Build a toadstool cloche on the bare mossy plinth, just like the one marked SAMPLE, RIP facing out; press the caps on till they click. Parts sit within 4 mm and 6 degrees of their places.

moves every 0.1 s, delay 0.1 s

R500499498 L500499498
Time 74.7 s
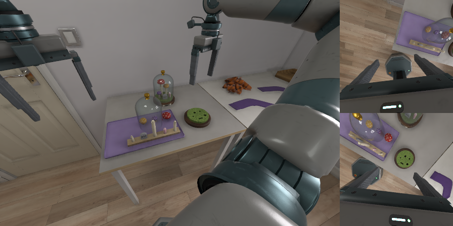C540 R538559382500600500574500568128e610501338 L426552320500600500574500568128e381497249 E457540

B501496496
B503487484
B506474468
B509461453
B511450442
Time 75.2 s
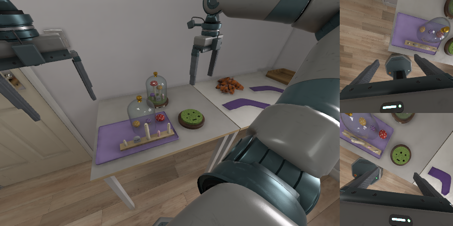C540 R538558383501600500574499568128e611501339 L426552321500600500574500568128e382498250 E457540

B512443434
B512440430
B511441430
B510445434
B509453442
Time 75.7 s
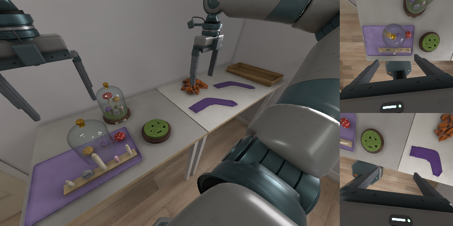C540 R538559382500600499574501568128e610501337 L426552320499600499574501568128e381497248 E457540

B508462454
B506474469
B503488485
hold
hold
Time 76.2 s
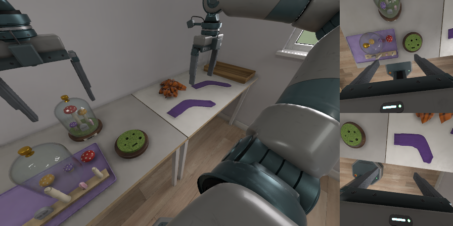C540 R537559382500600499574501568128e609500337 L425552319499600499574501568128e380497247 E457540

hold
hold
hold
hold
hold
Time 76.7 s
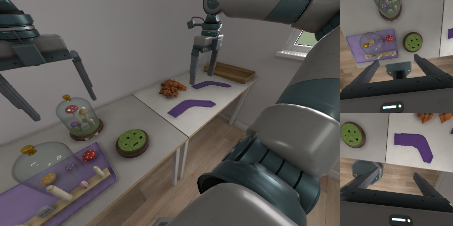C540 R538559382500600499574501568128e609501337 L426552320499600500574501568128e381497249 E457540

hold
hold
hold
hold
E505502
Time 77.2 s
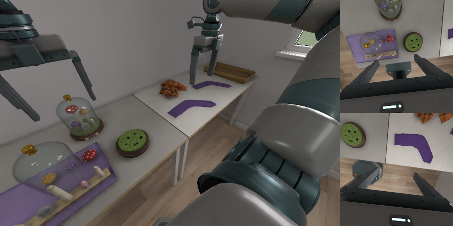C540 R538559382500600500574500568128e610501338 L426552320500600500574500568128e381497249 E457540

E526508
E558517
E591526
E613533
E618534
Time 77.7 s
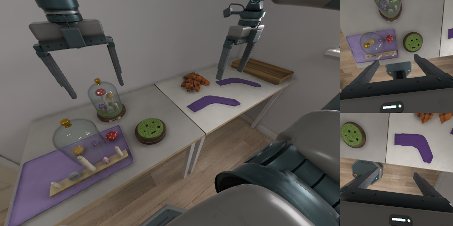C545 R583557365500600500591500542128e637499300 L457550340500600500591501542128e393496286 E475546

E604531
E573521
hold
hold
hold
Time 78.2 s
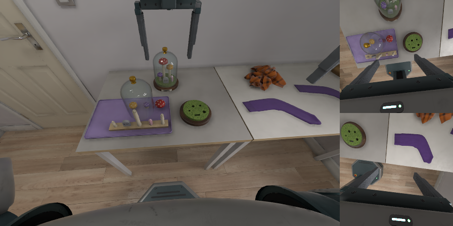C551 R626555326500600500600500505128e653497246 L501548350499600500600501505128e421494324 E497552

hold
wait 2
L497499499500500500460
L486499503500500500460
L473500507500500500460
L458501513500500499460
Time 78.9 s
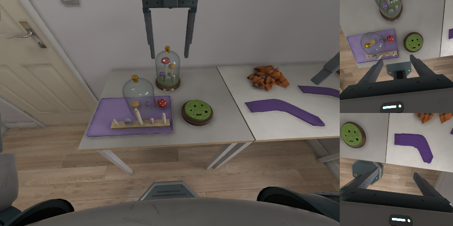C552 R627555325500600500600500504128e653497245 L498548351499600500600501504088e418494324 E497552

L447503516500500499466
L441507518e457513493
L441512517
L445521516
L449530515500499500500
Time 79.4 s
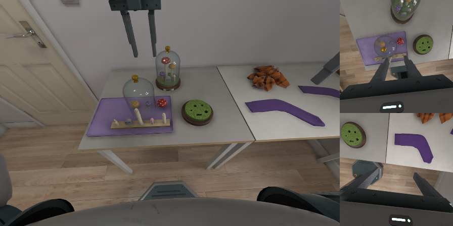C552 R627555325500600500600500504128e654497245 L474553359501600500600499504054e399501321 E497552

L459540512
L470546509e476527500
L483543504501500501500
L492534501
L497520499
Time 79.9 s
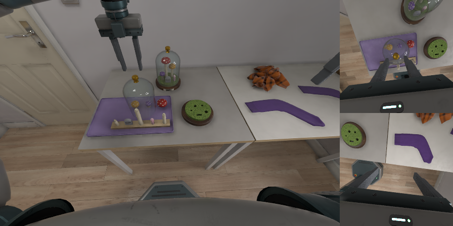C552 R627555325500600500600500504128e654497245 L462571363500600500600500505054e388512320 E497552

L499508499
hold
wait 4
L498498498
hold
hold
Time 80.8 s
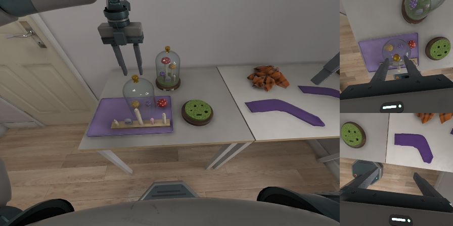C552 R627555325500600500600500504128e654497245 L462573363500600500600500505054e388513321 E497552

L499499499
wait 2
L500510500
L500519501499500500500
L500525501
L500522501
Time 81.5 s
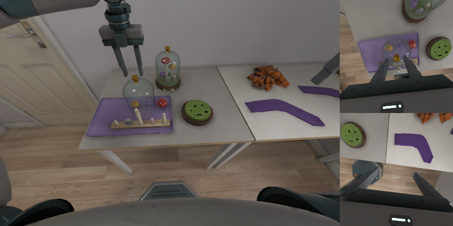C552 R627555325500600500600500504128e654497245 L462577363500600500600500505054e388516322 E497552

L500514500
L499506499
hold
L499499499500500500460
L499499499500500500460
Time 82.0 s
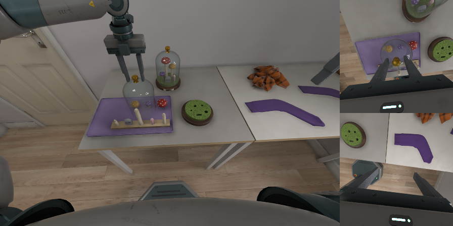C552 R627555325500600500600500504128e654497245 L462582364500600499600500505051e387518323 E497552

L499499499500500500464
hold
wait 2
R497512496500500500460 L498496500
R496526493500500500460 L498491501
R494544489500500500460 L498481501e502489497
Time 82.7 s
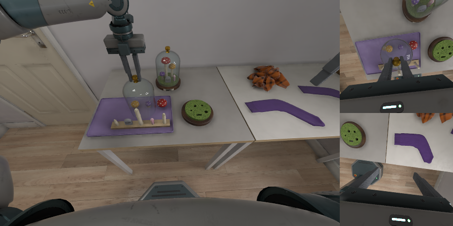C552 R627559325500600500600500504095e655500245 L462581364500600499600500505027e388518322 E497552

R493554486500500500460 L499470500
R492561484500499500460 L499455500
R491563484500499500475 L497444501
R491564485 L490440506
R490564484 L482444512e504477491
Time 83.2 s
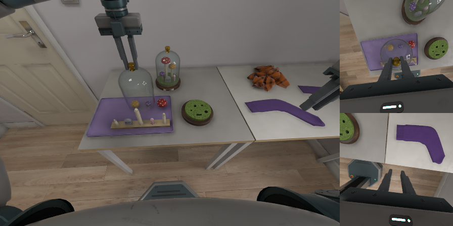C552 R623586319500600500600500505031e662516243 L461562365500600499600500505027e390509320 E497552

R489563484 L471461521e499487493
R485559486 L462479529e495497495
R474548490 L454498535501500500500e492508499
R463534495 L452509537e491514501
R461516499e508586530 L459511531e494513502
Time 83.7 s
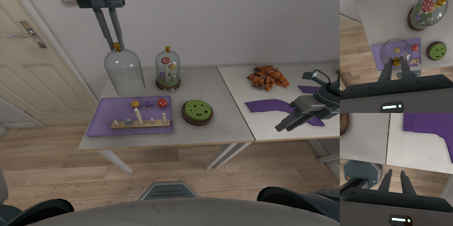C552 R615610314500600499600500505031e665529247 L445554378500600499600500505027e388507318 E497552

R467504501e503607532 L470509523e498509503
R473497502e495607534 L478507516
R475495502e486589540 L480505514
R473495503e481568545 L478506515
R466494504 L473508519
